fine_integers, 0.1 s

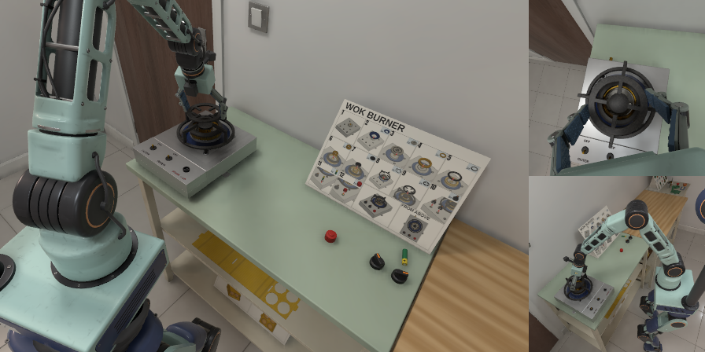R 608 61 173, 35 4 -94, 8 -100 -1, 115. Base. Camera -206 -373 739, 71 19 -68, 32 -95 7
60767,6068,17261,-30677,-1271,-5590,11493,0,0,0

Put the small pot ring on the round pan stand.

60680,6019,17261,-30641,-1303,-5586,10557,-6,-4,-1
